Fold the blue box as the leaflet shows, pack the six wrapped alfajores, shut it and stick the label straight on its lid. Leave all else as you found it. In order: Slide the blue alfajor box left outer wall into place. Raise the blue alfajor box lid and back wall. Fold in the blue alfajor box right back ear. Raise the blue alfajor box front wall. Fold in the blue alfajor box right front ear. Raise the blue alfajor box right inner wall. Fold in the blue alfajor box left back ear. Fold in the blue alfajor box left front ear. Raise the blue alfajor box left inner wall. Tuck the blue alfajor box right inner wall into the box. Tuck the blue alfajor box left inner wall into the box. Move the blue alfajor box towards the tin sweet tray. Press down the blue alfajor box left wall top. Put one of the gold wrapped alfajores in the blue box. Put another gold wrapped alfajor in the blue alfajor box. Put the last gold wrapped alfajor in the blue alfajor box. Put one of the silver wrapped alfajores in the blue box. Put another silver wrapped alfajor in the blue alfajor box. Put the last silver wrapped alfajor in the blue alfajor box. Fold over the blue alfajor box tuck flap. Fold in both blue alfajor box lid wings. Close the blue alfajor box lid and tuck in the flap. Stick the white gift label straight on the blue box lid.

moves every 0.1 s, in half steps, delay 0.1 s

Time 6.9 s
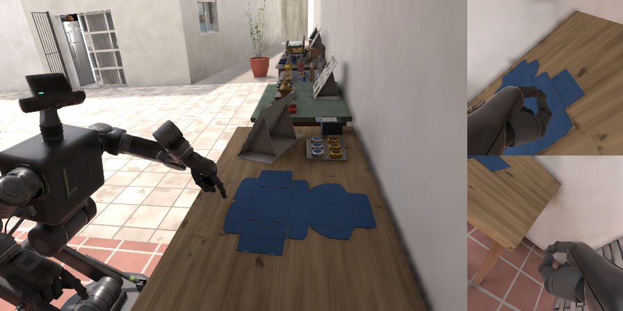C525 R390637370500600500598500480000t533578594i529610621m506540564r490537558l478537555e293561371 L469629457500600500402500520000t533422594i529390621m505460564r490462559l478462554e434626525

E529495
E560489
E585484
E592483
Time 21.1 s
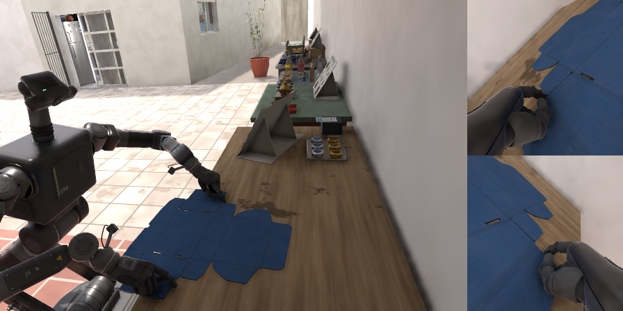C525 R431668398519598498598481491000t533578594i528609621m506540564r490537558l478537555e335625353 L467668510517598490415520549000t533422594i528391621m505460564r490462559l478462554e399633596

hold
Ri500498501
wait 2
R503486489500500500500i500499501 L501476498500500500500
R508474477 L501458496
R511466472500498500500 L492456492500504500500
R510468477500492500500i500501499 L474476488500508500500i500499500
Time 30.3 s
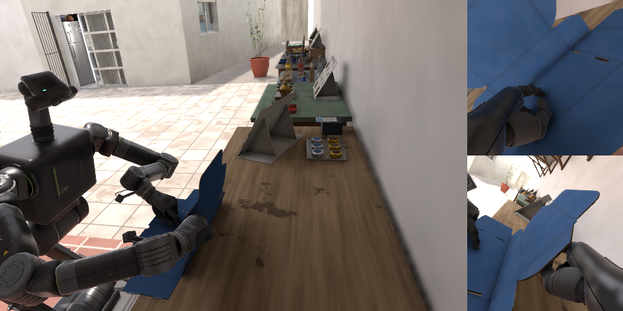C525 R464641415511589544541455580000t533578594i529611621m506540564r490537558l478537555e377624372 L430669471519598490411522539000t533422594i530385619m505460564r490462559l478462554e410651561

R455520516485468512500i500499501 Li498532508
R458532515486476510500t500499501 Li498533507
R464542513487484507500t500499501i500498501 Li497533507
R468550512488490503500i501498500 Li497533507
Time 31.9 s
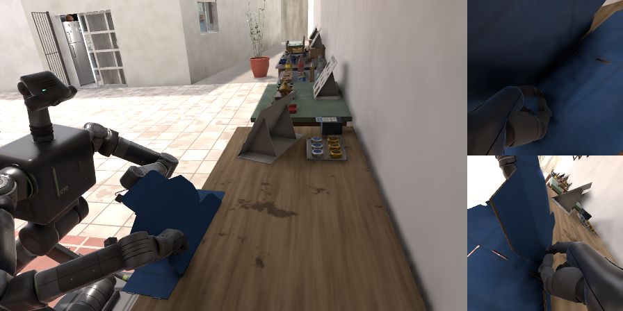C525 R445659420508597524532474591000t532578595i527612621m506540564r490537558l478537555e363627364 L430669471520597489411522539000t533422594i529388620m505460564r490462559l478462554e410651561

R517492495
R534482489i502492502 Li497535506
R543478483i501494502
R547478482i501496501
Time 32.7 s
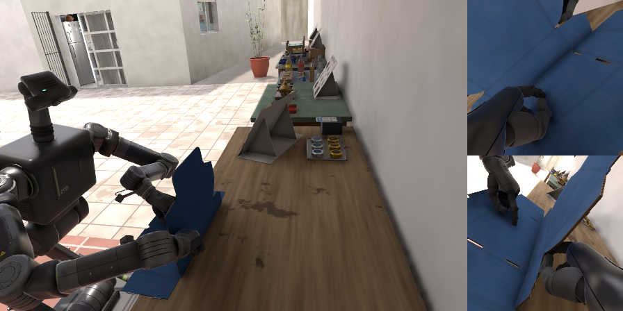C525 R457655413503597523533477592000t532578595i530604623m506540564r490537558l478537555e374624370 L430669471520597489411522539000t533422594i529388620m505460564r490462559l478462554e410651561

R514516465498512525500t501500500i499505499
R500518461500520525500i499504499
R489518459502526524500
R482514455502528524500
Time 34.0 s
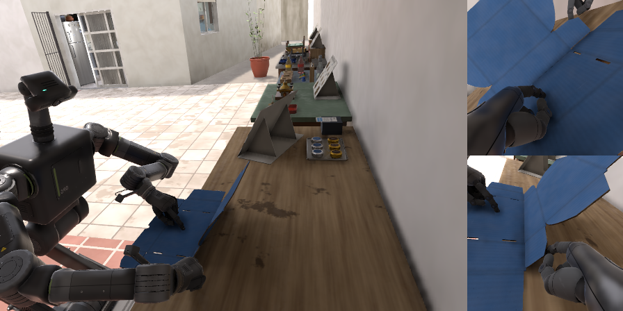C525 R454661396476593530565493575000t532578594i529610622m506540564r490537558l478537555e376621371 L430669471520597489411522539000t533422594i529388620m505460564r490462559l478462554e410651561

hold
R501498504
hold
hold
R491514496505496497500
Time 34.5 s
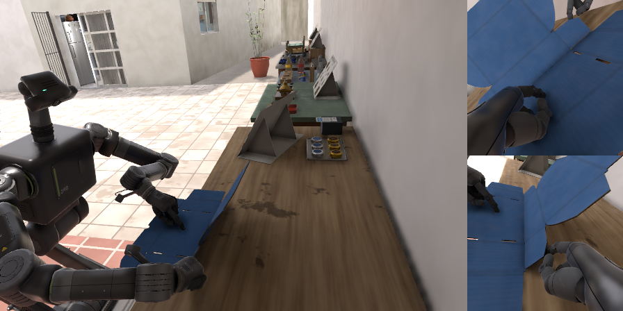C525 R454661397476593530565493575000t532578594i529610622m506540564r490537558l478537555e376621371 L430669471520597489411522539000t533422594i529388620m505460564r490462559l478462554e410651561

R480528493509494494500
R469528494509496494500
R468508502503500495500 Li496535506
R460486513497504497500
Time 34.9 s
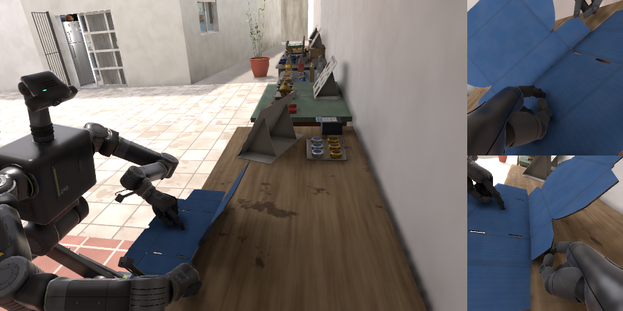C525 R451665396479592533563487576000t532578594i529610621m506540564r490537558l478537555e373624369 L430669471520597489411522539000t533422594i529388620m505460564r490462559l478462554e410651561

R456472522491506498500
R454470531493506498500
R460472537498506494500
R467480542502508491500
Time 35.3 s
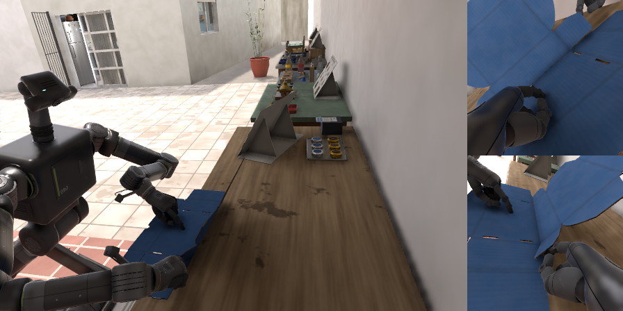C525 R443661400482594530566489575000t532578594i528610622m506540564r490537558l478537555e362624362 L430669471520597489411522539000t533422594i528388620m505460564r490462559l478462554e410651561

R475484548503508489500e458496480
R483488554505508488500i501500500
R490492556505506488500i502501499 Li498535506
R500498556503506487500
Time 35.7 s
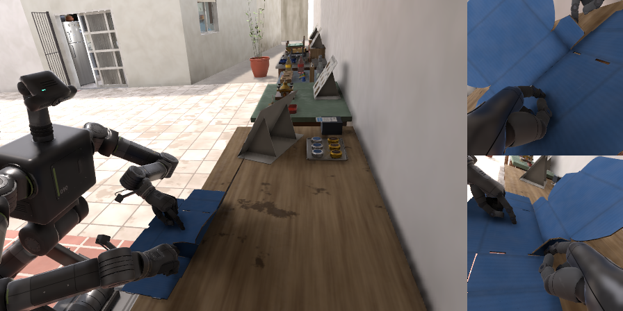C525 R438659409490594533569482570000t532578594i528609622m506540564r490537558l478537555e354623358 L430669471520597489411522539000t533422594i528388620m505460564r490462559l478462554e410651561

R510502553499504488500
R519506551497504488500
R527508547496502486500
R531512539496504485500
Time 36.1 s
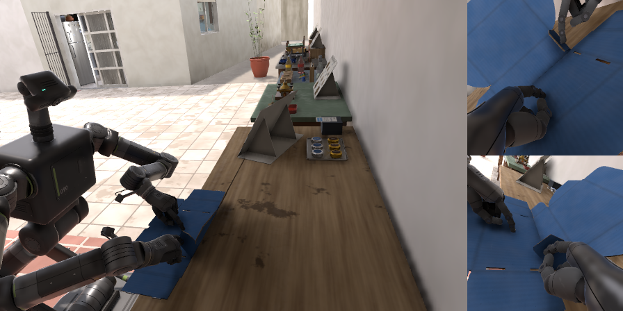C525 R441659419499595532569477568000t532578594i529609621m506540564r490537558l478537555e354625359 L430669471520597489411522539000t533422594i529388620m505460564r490462559l478462554e410651561

R533516531496504485500i500501500
R528514520495504487500
R520510511496502491500
R505498505i500501500
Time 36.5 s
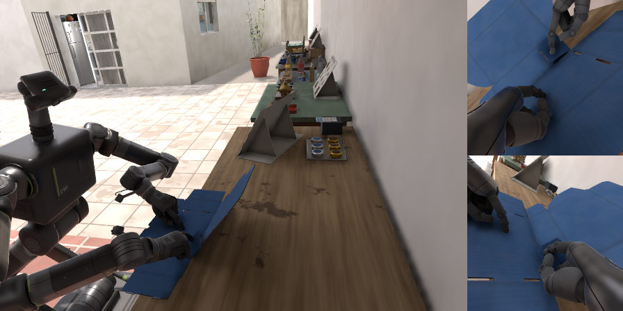C525 R447662424508595529568473568000t532578594i530610621m506540564r490537558l478537555e358628361 L430669471520597489411522539000t533422594i529388620m505460564r490462559l478462554e410651561

R495490503
R482472501i499501500e488482487
R471456499e478474481
R454434489492496494500e464462474
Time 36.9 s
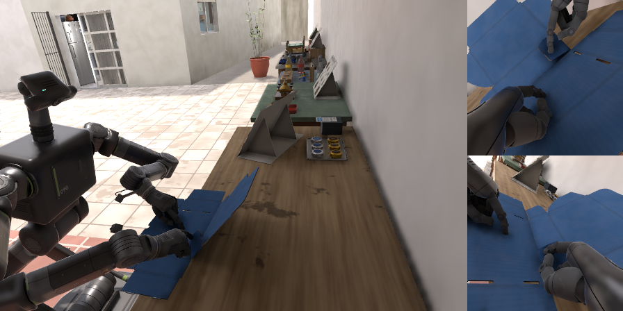C525 R446660424510595529568472568000t532578594i529610621m506540564r490537558l478537555e357627361 L430669471520597489411522539000t533422594i529388620m505460564r490462559l478462554e410651561

R438424483485490489500e453456471 L489526505
R427434488478486485500 L489514505
R422458502475482484500i500499500 L491498504
R421484514475476484500 L495480505509506512500e522478488
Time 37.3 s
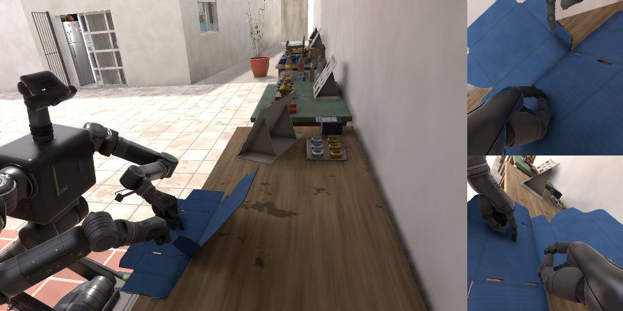C525 R434647421516597519562475575000t532578594i529611621m506540564r490537558l478537555e349619355 L430668471519598490411522540000t533422594i529392622m505460564r490462559l478462554e410651561

R423500522475474484500 L502468508509510510500i496528503e524470496
R434508525479474485500 L512468515510522508500i497519500e518462520
R446508524484478486500 L521470524510534506500i499502500e508460546
R458510519489482488500 L526476526507540504500i502480498e502458562
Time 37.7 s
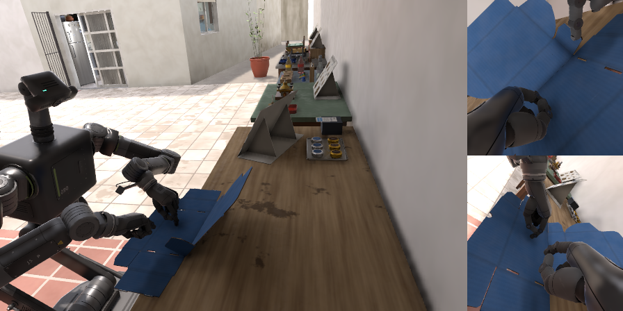C525 R421647424525597508546481587000t532578594i529610621m506540564r490537558l478537555e340616352 L431663472514599493414516549000t533423596i526418626m505460564r490462559l478462554e413646561

R465510517492484492500 L527484526507542502500i502475497
R472508513492486494500 L529488523506542500500i502480496
R475508515492486494500 L531488523506542498500i501491497
R477508514494488491500 L531488523506542498500i500496498
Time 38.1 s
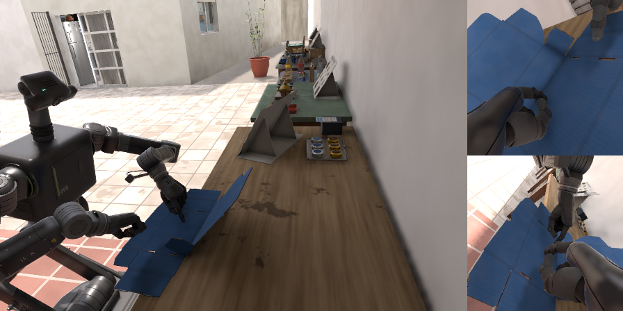C525 R415649427530595504535485592000t532578594i529610621m506540564r490537558l478537555e337615351 L437660477511599495431512571000t533422594i529393623m505460564r490462559l478462554e413638572

R479508514494488491500 L530488521506542498500i500498499
R478510512494488491500 L532490519506542498500
R479512514494486491500 L533492516506542498500
R479516516494486491500 L533494514505542497500
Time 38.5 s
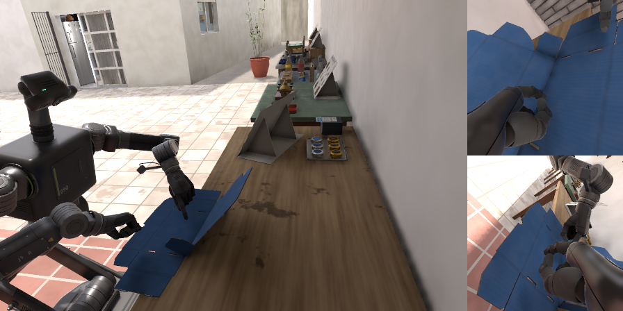C525 R411651429535594503527487596000t532578594i529610621m506540564r490537558l478537555e335615351 L443658481511599496454509588000t533422594i529390621m505460564r490462559l478462554e413632579

R478520518493484489500 L534494512505542497500
R476526519495482487500 L534498510505542495500
R476530521495480487500 L535500507505542495500
R477534523495478487500 L534506505504542493500
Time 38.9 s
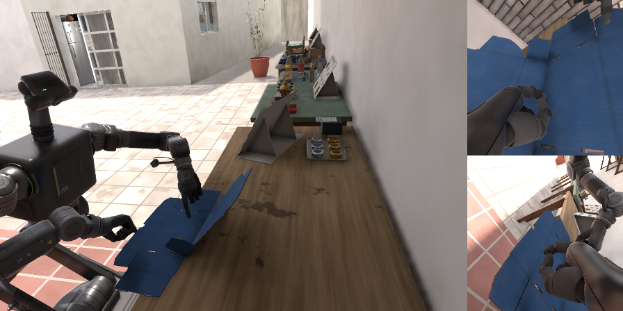C525 R407655433542591504515489598000t532578594i529610621m506540564r490537558l478537555e333616351 L450657483513599496480506598000t533422594i529390621m505460564r490462559l478462554e414629579

R479534524494478485500 L536510503504542493500
R483530521495482487500 L532518502502538493500
R488522516496488491500 L528522503502530493500
R492510510499492496500 L518530504501518496500
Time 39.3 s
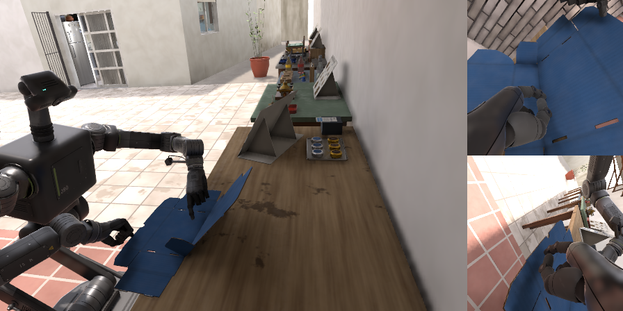C525 R404661437549587506501493600000t532578594i529610621m506540564r490537558l478537555e332618351 L457660483515599495507504600000t533422594i529390621m505460564r490462559l478462554e416628576

L510534506
R499498502500500500500 L503538505
L499536504
R498500501 L499532504
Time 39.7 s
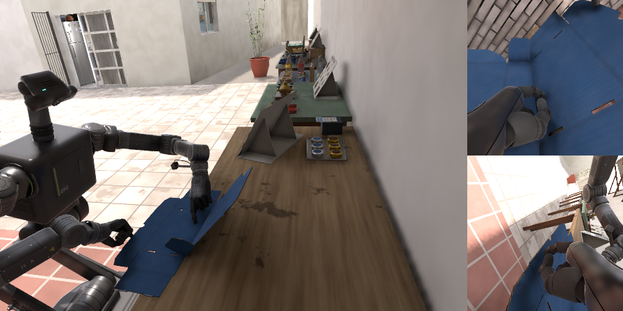C525 R403662438550586507499493600000t532578594i529610621m506540564r490537558l478537555e332619351 L459665484517598493513505599000t533422594i529389621m505460564r490462559l478462554e416631574

Li500503501
Li501504502
Li501504502
Li501505502
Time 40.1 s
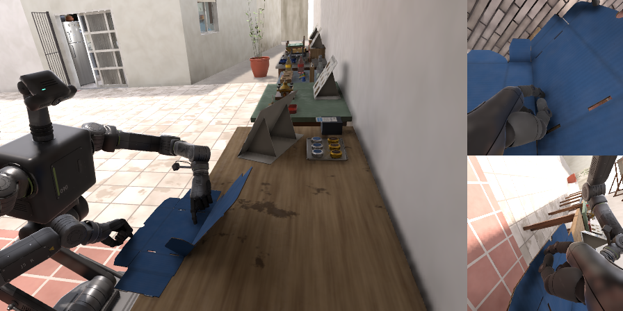C525 R403662438550586507499493600000t532578594i529610621m506540564r490537558l478537555e332619352 L459666484516598490513508599000t533422594i528385619m505460564r490462559l478462554e415632575

Li501507503
Li501507503
R503498495 Li501508503
Li501509504
hold
Li501510504
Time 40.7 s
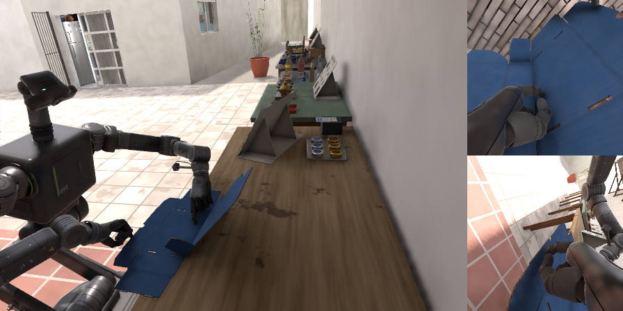C525 R403662437550586507499493600000t532578594i529610621m506540564r490537558l478537555e332619351 L459666484516598489513509599000t533422594i529386619m505460564r490462559l478462554e415633575

Li501511504
hold
L501522498i501512504
L509522496i501512504
L515522494i500513504
L519524495i498513504
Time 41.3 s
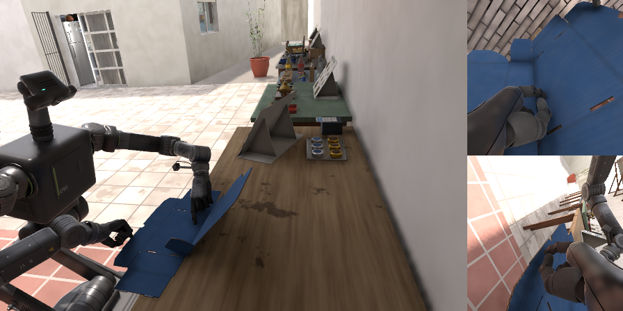C525 R403662437550586507499493600000t532578594i529610621m506540564r490537558l478537555e332619351 L460666483516598489513509599000t533422594i531388620m505460564r490462559l478462554e415633574

L523524494i497513504
L525526493i494512504
L522524496i493513505
Li492514505
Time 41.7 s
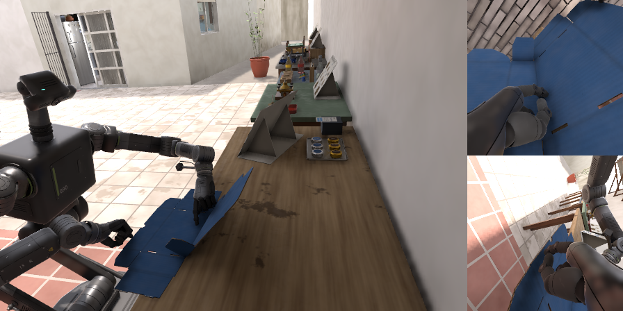C525 R403662437550586507499493600000t532578594i529610621m506540564r490537558l478537555e332619351 L463666482515598489514509599000t533422594i535388620m505460564r490462559l478462554e417633571

L507524502i492515505
Li493516505
hold
R500502500 L505520505i493516505
R491504506 L505504503i492517505
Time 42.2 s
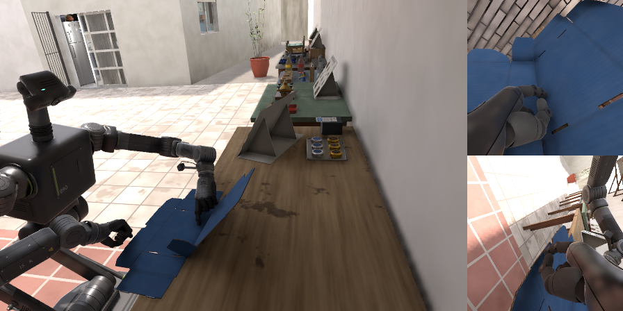C525 R403662437550586507499493600000t532578594i529610621m506540564r490537558l478537555e332619351 L464666481515598489514509599000t533422594i533388620m505460564r490462559l478462554e417632570

R483506513 L501484502i492517505e512476499
R487510514 L496474501i493516504
R495514512 L489474505i496511503
R506512507 L479480508i501496499
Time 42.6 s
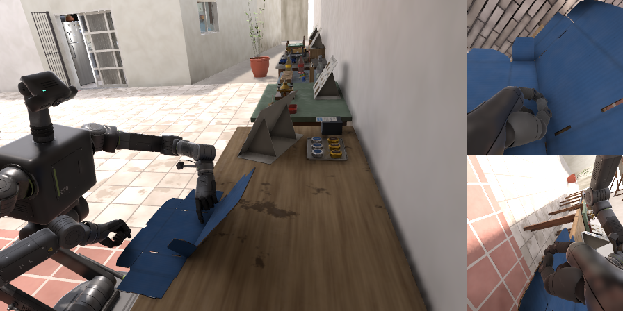C525 R401664438550586507499493600000t532578594i529610621m506540564r490537558l478537555e332619351 L464663481516598493513505599000t533422594i525403625m505460564r490462559l478462554e419630570

R513506501 L472488511i505487497
R519502495 L472494511i505487496
R523500494 L476498510i503492497
R519498495 L486504508
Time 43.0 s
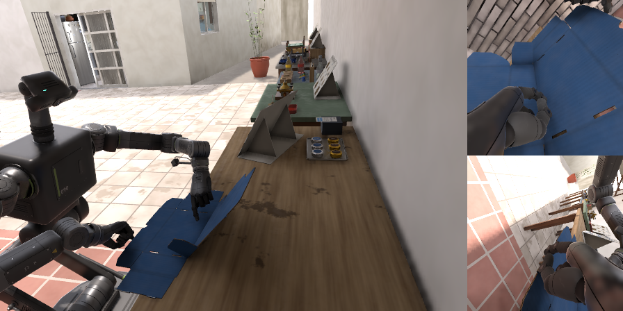C525 R403666439550586507499493600000t532578594i529610621m506540564r490537558l478537555e333621352 L460661483517598494512504599000t533422594i528394623m505460564r490462559l478462554e418629573

L493510504
R494500502 L499518502i500499500
R486502504 L499524502
R486502504 L499532504
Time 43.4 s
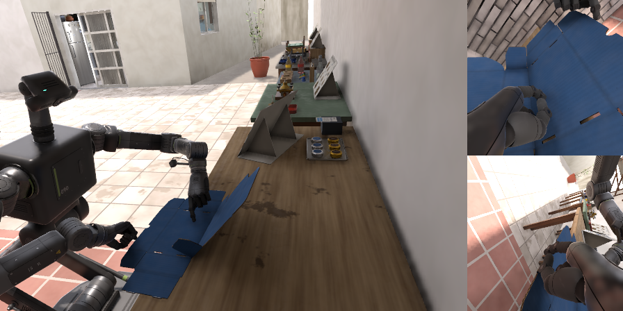C525 R406666438550586507499493600000t532578594i529610621m506540564r490537558l478537555e335621352 L458663484517598494512504599000t533422594i528391621m505460564r490462559l478462554e416630575

L501534504
L501532504
hold
Li500504502
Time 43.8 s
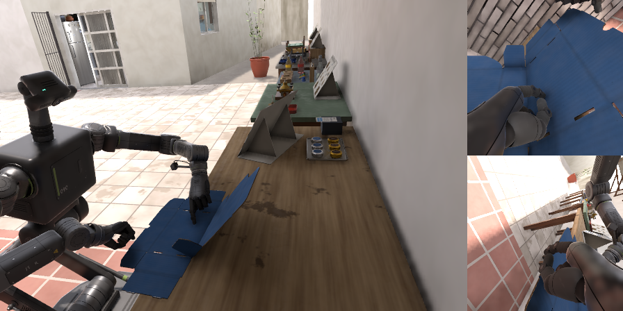C525 R404666439550586507499493600000t532578594i529610621m506540564r490537558l478537555e334621352 L458666484517598491512507599000t533422594i529387620m505460564r490462559l478462554e415632576

R502500499 Li501505502
L498522499i501506503
R502508499e502496499 Li501507503
R501524498 Li500508503
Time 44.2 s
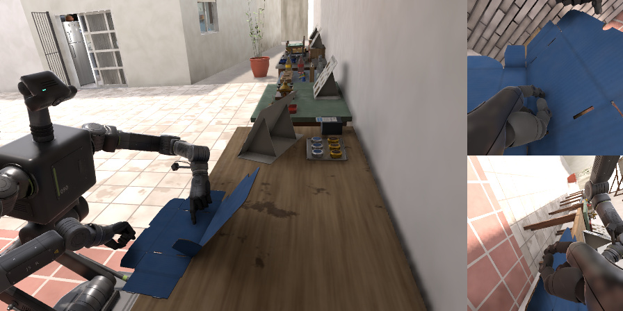C525 R404666439550586507499493600000t532578594i529610621m506540564r490537558l478537555e334622352 L458666484516598490513508599000t533422594i529386619m505460564r490462559l478462554e415632576

R505530497 Li501508503
R511524495 Li501509503
R519506493 Li501510504
R523494492 Li501511504
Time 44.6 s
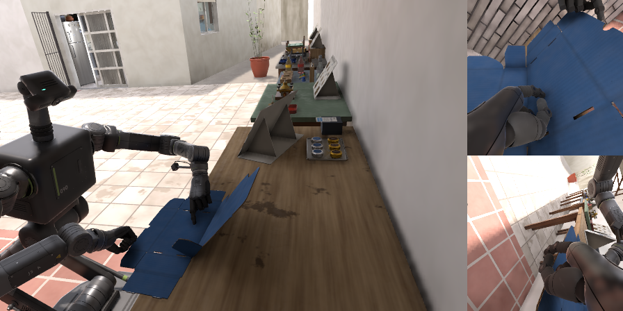C525 R405671438550586507499493600000t532578594i529610621m506540564r490537558l478537555e334622352 L458666484516598489512509599000t533422594i529386620m505460564r490462559l478462554e415632576

R521478494 Li500511504
R517460495 Li501512504
R516448498t499500500 Li502513504
R518448497 Li502514504
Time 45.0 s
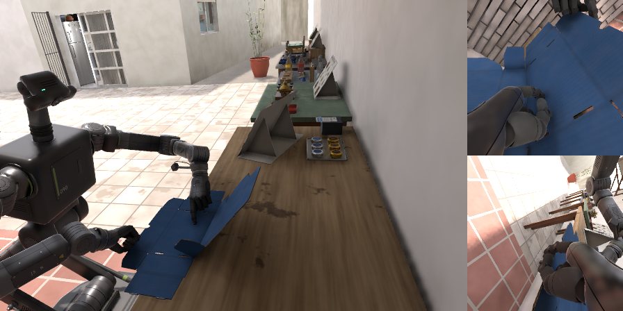C525 R408667437550586507499493600000t533578594i529610621m506540564r490537558l478537555e336622353 L458666484516598489512509599000t533422594i527387620m505460564r490462559l478462554e415632576

R521452494502502501500 Li503514505
R529454490507508502500
R536458488511512503500 Li504515505
R544464486513512503500 Li504516505
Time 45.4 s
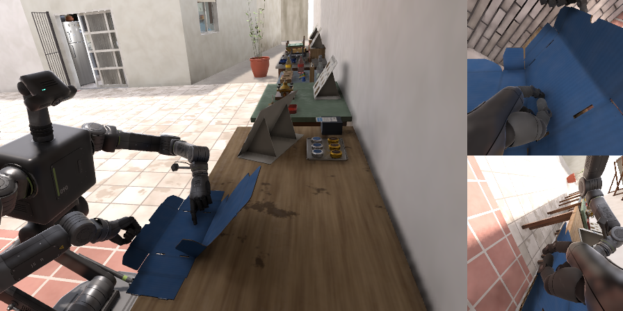C525 R411659436549587507500492600000t533578594i533609621m506540564r490537558l478537555e338620352 L458666484516598489512509599000t533422594i527386620m505460564r490462559l478462554e415632576

R550474485514510505500i493500501
R552486484514510505500 Li504517505
R554496484514510505500i494497501 Li505518505
R558508483512510505500i493497501
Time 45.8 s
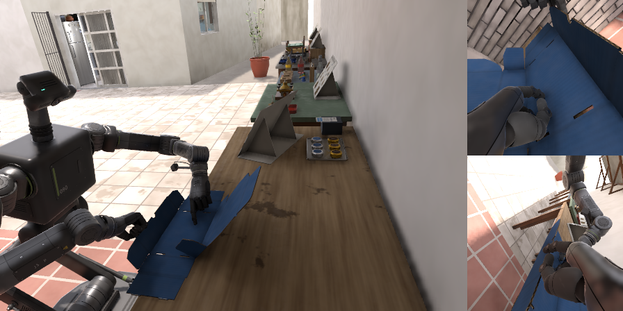C525 R419653434547587513505483598000t532579593i532612621m506540564r490537558l478537555e341620353 L458666484517598490511509599000t533422594i527387620m505460564r490462559l478462554e415632576

R558522483512510505500t501497503i493496501 Li505519505
R554528484512508505500t501497503i494496502e521518509 Li505520505
R544530486509506504500t500499501i496495502
R532526489505506503500 Li504520505
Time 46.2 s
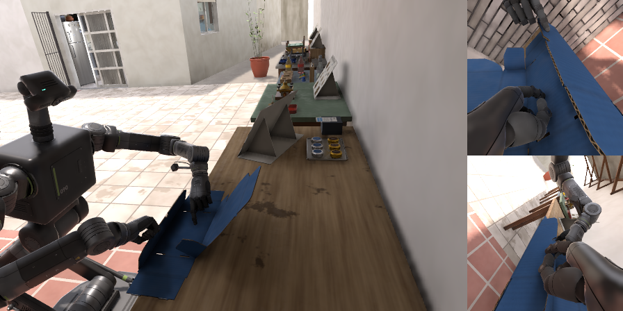C525 R429656431544588519510475596000t533578595i527613620m506540564r490537558l478537555e345623355 L459666483516598489511509599000t533422594i528388620m505460564r490462559l478462554e415632576

R519520493i498493503 Li504521505
hold
R493496498i499492503
R475484500i499493503 Li504522505
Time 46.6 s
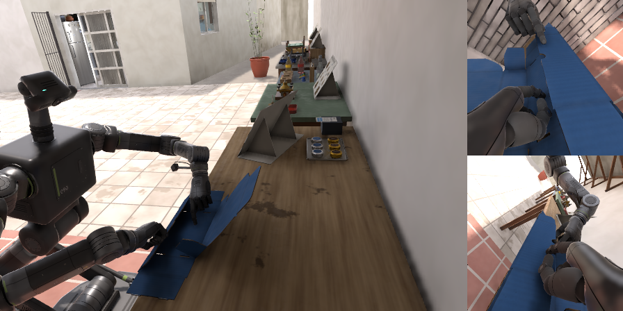C525 R433659430544588521512472595000t532577595i525613620m506540564r490537558l478537555e347625356 L459666483516598489511509599000t533422594i528388621m505460564r490462559l478462554e415632576

R461478500i500493502
R452480500 Li504523505
R448488497i501495501
R445498496i501497501
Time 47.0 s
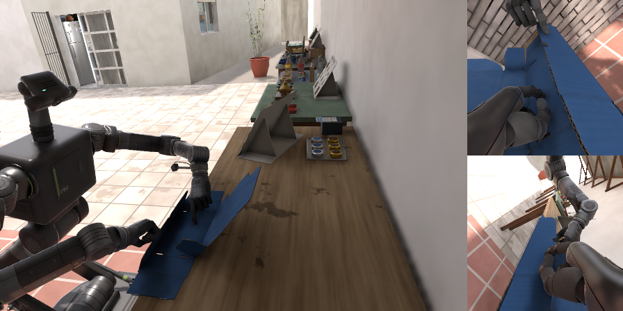C525 R427656430544588520512472595000t532577595i526608622m506540564r490537558l478537555e342623354 L459666483516598489511509599000t533422594i529389621m505460564r490462559l478462554e415632576

R444506492i502498501
R446510485 Li503523505
R452518473i501502499
R454526460i501504498
